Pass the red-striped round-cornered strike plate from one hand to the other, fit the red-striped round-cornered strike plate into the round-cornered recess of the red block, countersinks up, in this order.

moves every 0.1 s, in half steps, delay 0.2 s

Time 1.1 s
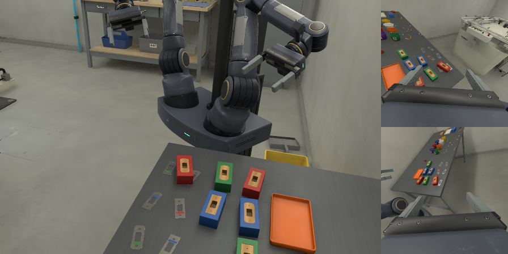C530 R455570516522554419404525491110e485536629 L554578456423544454444490582110e559535548

hold
R500496490497500500500 L495504496
R500490474494500501500 L488512493500504497500
R500480444487502500500 L473528486501508493500
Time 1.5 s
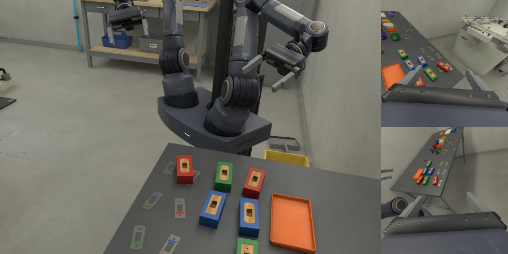C530 R455570516522554419404524491110e485536629 L554578456423544454444490582110e559535548

R502468410479504501460 L459546478500514490500
R503462386476506501460 L449556470501516488500
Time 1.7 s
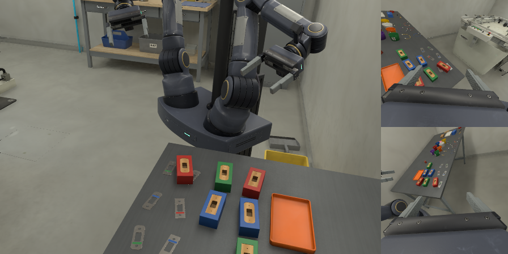C530 R455569513522552418403524490110e484536628 L552580455423545455446490583110e559535547

R505464380476508501460 L448558469500518487500
R505470380477510500460 L448558469500518487500
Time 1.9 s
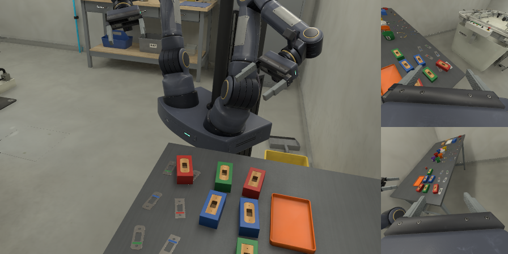C530 R455566503520546413403523490089e481534624 L547585453422548459450492586110e561534545

R508478379477514500467 L448558469500520487500
R508490379483518499500 L448558469500520487500
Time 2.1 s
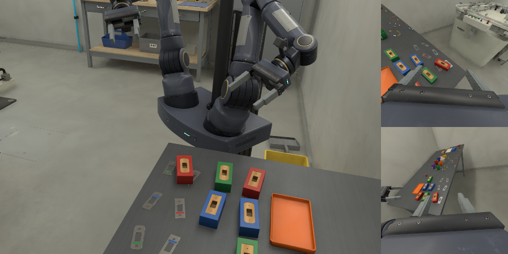C530 R455562491517539410403522491060e477531617 L542591449422551464455495589110e564532541

R510502383488522499500 L449556470500520487500
R514520389493524499500 L448556472500520490500
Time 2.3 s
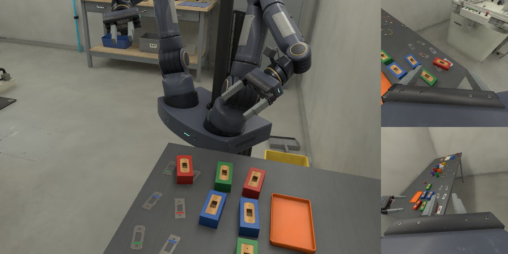C530 R456560478513532406402521494034e473529608 L536597446422555470462496592110e567530534

R518538392498528499500 L448558472500520490500
R521558405506528499500 L450558473500518490500
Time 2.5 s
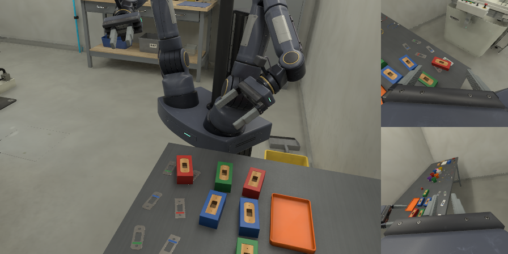C530 R457561466506529405402522501034e471527599 L531603443423559476469498595110e570528526

R527574417513528500500 L450556473500518490500
R527580440517526501500 L452550477499518492500
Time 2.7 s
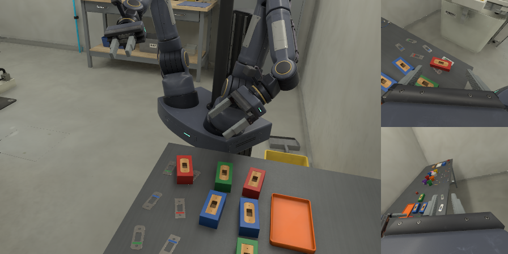C530 R458566455496530405403522511034e469527589 L525609440423561482476499597110e572527516

R529574459518522504500e611498414 L459544481499514494500
R524568473519520505500e582506432 L466540486499512494500
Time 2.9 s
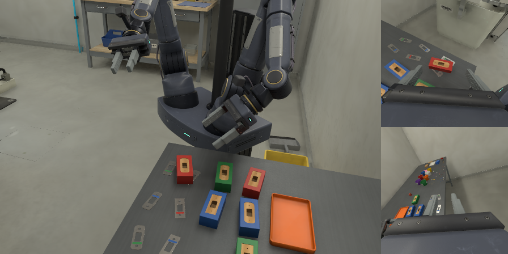C530 R461575447488535407405522521034e472526577 L520615437424564487482499598110e573526506

R528576481523520506500e538512438 L464538487499512494500
R533604490532522505500e515520433 L460540486499512494500
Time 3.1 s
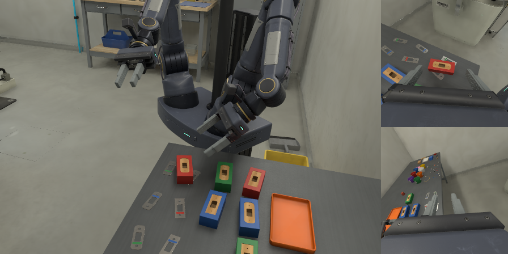C530 R463582443481541411406519529034e483526568 L516620435425565490487499599110e573526498

R540612501533520506500e516522434 L466534488501510496500
R537598511532518508500e519522444 L478524493500508497500
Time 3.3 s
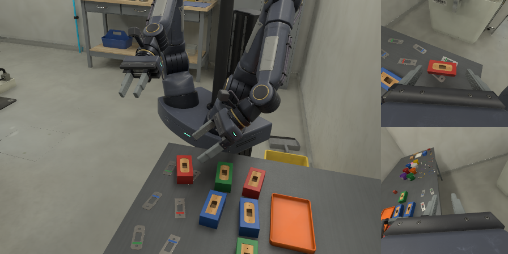C530 R466591441474548416408514537034e487527562 L512624434426567494491500600110e572527491

R529572515526514505500 L490510497
R522548514518508504500
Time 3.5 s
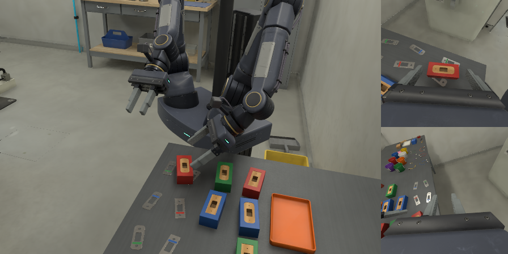C530 R470602441467557425411507544034e489529555 L508628432427568497495499600110e571528484

R511524509509504502500
hold
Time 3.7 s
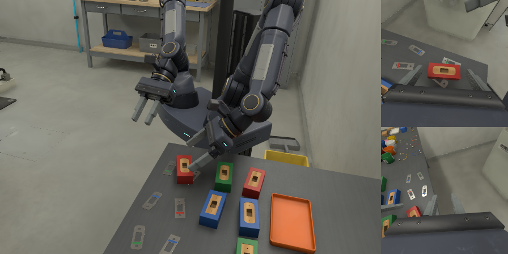C530 R473609442463563432413502549034e491531550 L508629432427568497496500600110e570529481

R500500503
hold
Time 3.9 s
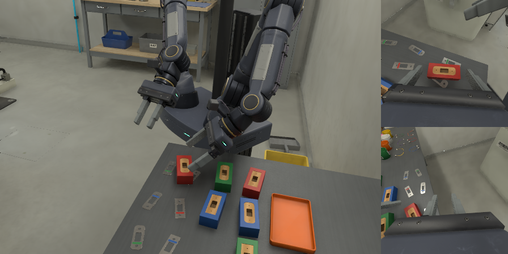C530 R474611443462564434413500550034e492532549 L508629432427568497496500600110e570529481

hold
hold
R500496503
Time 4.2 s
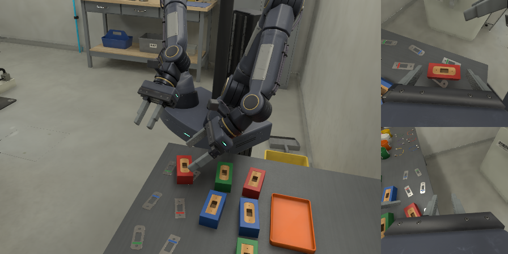C530 R474611443462564434413500550034e492532548 L508629432427568497496500600110e570529481

R499494504 L499496504
hold
hold
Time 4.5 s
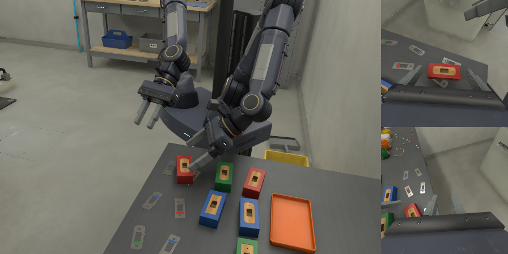C530 R474611443462564434413500550034e492532548 L508629432427568497496500600110e570529481

hold
L496512502
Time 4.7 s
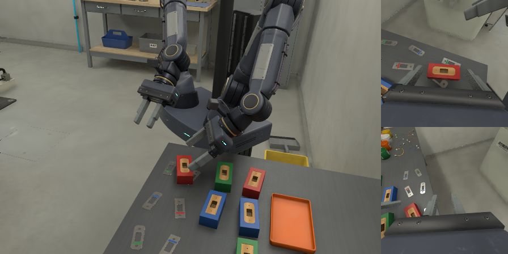C530 R474611443462564434413500550034e491532549 L507628432427568497496500600110e570529482

L489526501
L479544501
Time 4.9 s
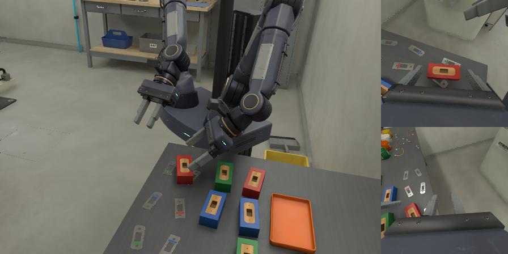C530 R474611443462564434413500550034e491532549 L507628432427568497496500600110e570529482

L476550501
L480542502
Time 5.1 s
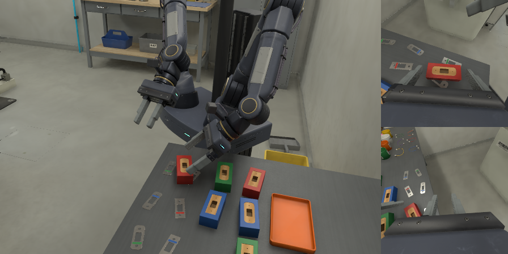C530 R474611443462564434413500550034e491532549 L506632432427568497496500600110e569530479

L488526503
L495512503
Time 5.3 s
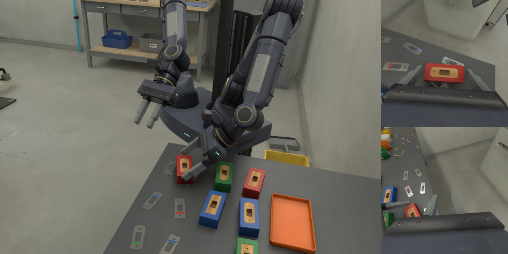C530 R474611443462564434413500550034e491532549 L503637432427568497496500600110e568531473

L499502502
hold
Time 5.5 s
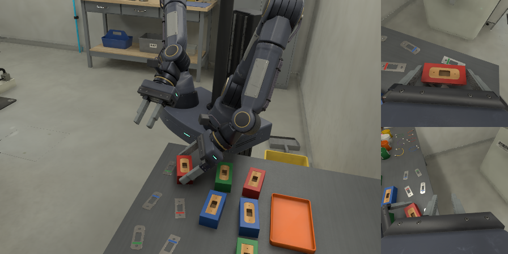C530 R474611443462564434413500550034e491532549 L502640432427568497496500600110e567533470

L500498503500500500484
L500498503
hold
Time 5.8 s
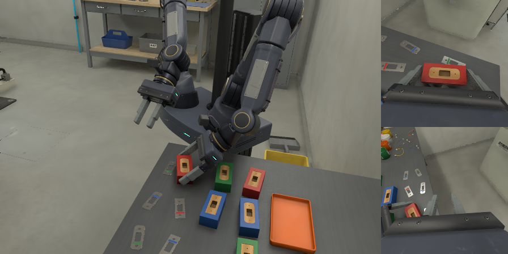C530 R474611443462564434413500550034e491532549 L502640432427568497496500600110e567533469

hold
hold
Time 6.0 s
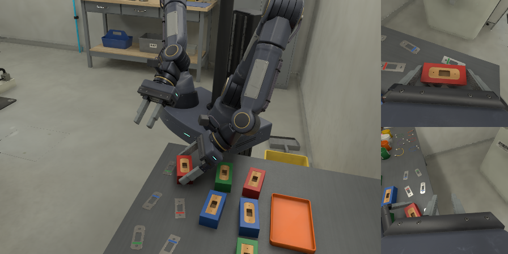C530 R474611443462564434413500550034e491532549 L502640432427568497496500600108e567533469

hold
L500498503500500500493
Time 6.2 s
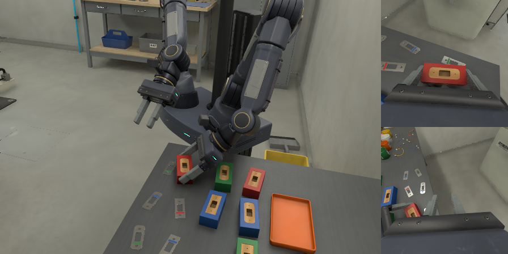C530 R474611443462564434413500550034e491532549 L502640432427568497496500600100e567533469

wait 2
L501490498
L501482493500504500500
L501476473500506500500
R502500501 L501478453500510500500
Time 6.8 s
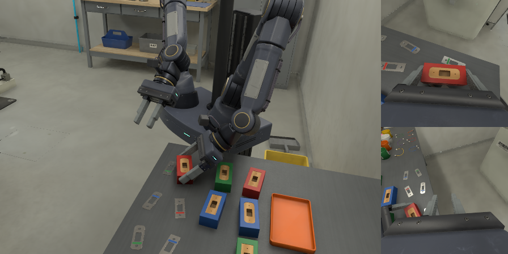C530 R474611443462564434413500550034e491532549 L502640432427568497496500600100e567533469

R512504497 L501484434500510500500
R529508492501500498500 L499492423499510502500
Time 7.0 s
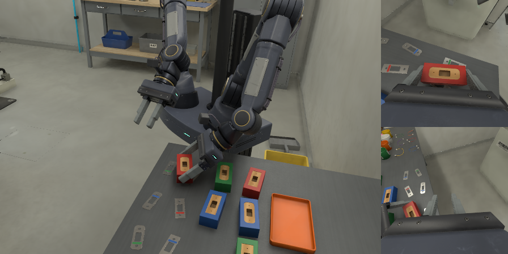C530 R474611443462564434413500550034e491532549 L502637430427568499498500600100e567533470

R555518482504500498500 L500498419497508500500
R578528475504500498500 L501500417497508500500
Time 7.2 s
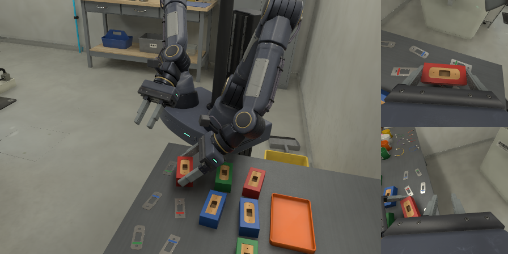C530 R475611443462564434413500550034e492532548 L502636423427568502502499600100e565534466

R589536471504500498500 L502500423500508500500
R589540471502500497500 L502498430500508500500
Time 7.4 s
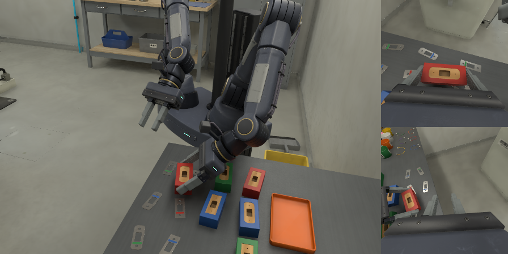C530 R479613441462565434413500550034e494533546 L502636414427568504506500600100e564537461

R585546473502500497500 L501496450500506500500
R582548473504500498500 L501496470
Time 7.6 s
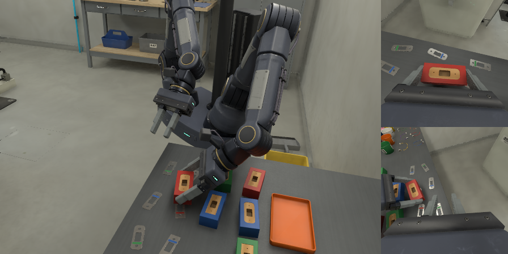C530 R488616437463567435413500550034e498536541 L502636406427568506509500600100e562540455

R574548477e549544457 L500496487
R560544481501500498500e543540465
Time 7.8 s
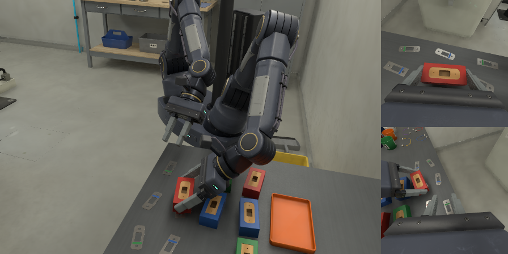C530 R497621434463568436413500550034e502540537 L502636400428568509511499599100e560543452

R543532488501500498500e530530475
R526520493
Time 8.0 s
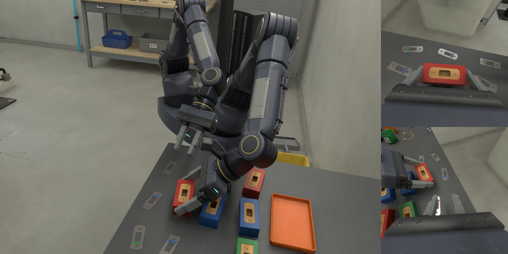C530 R505626431463569437413500550034e507544532 L502636398427568509511499599100e560544451

R511508499
hold
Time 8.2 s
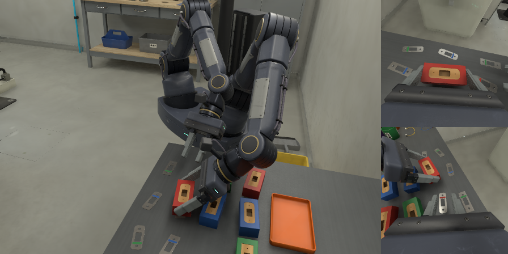C530 R510630429464569438414500550034e511548529 L502636398427568508511500599100e560544451

hold
hold
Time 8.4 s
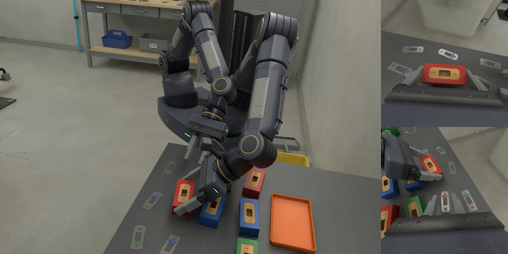C530 R511632429464570438414500550034e512549528 L502636398427568508511500599100e560544451

R499508502497500500500
R499522502496500502500
R499534502496500502500
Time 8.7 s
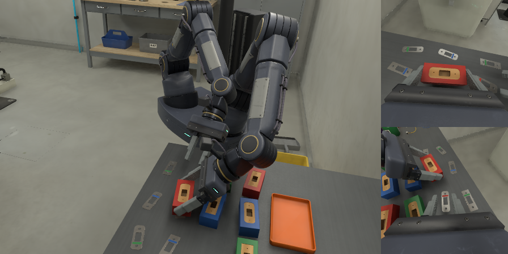C530 R511632429464569438413500550034e512549528 L502636398427568508511500599100e560544451

R499536502495500503500
R499532502
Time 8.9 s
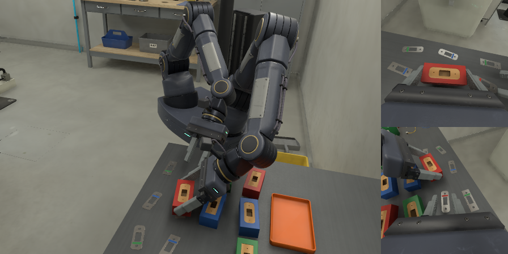C530 R511634429463568437414500550034e513550528 L502636398427568508511500599100e560544451

R500526503
R502516501
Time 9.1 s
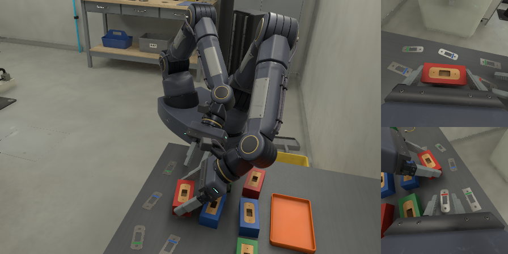C530 R511638429463567436414500550034e516551527 L502636398427568508511500599100e560544451

R500510503
R500504503
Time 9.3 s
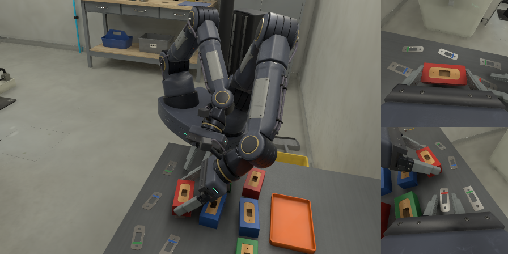C530 R511641429462566436414500550034e517553526 L502636398427568508511500599100e560544451

hold
hold
